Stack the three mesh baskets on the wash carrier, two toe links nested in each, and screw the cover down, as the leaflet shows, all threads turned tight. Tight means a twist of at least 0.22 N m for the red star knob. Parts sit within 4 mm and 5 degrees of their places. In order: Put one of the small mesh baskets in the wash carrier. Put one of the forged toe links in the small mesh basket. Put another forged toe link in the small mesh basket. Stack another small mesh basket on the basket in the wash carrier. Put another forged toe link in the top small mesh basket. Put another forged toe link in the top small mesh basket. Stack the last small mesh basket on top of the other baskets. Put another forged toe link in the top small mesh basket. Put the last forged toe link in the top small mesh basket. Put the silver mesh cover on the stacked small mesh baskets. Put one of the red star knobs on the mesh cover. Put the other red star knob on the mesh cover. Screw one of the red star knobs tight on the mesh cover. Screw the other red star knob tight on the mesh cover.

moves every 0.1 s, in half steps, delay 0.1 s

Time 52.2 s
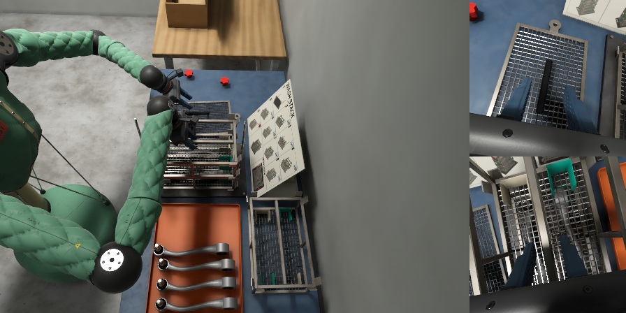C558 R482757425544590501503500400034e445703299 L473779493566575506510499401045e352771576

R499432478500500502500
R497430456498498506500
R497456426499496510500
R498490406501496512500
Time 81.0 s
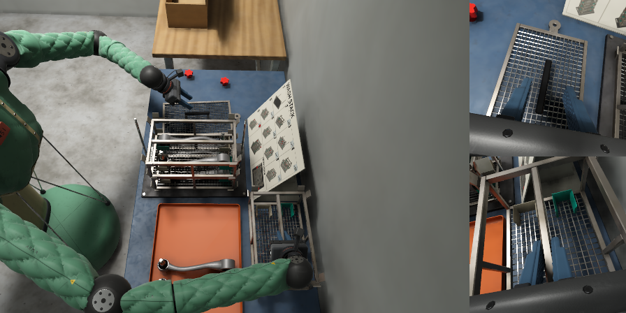C558 R560770346497567574600500503012e435725285 L473778492566575507510500401045e352772577

R498386500
R498384502
R498382502
R498382500
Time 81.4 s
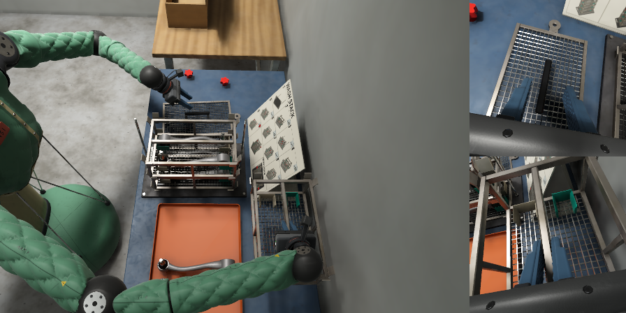C558 R560746346497567574600500503012e436714283 L473778492566575507510500401045e352772577

R496384500
R492386500502502498500
R478392507502512498500e495460488
R461406514502524500500e475470455
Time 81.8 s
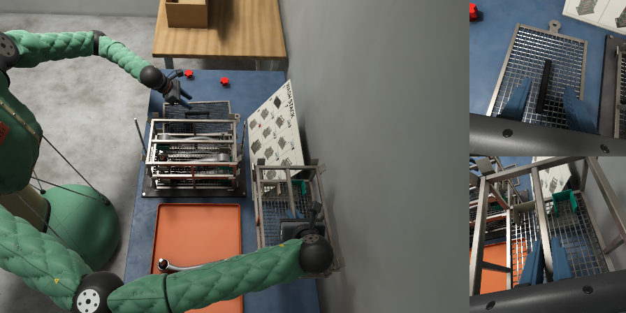C558 R560723346498567574600500503012e436704282 L473778492566575507510500401045e352772577

R441442518500532500500
R429470522500538500500
R423490525502540500500
R424494527502540500500
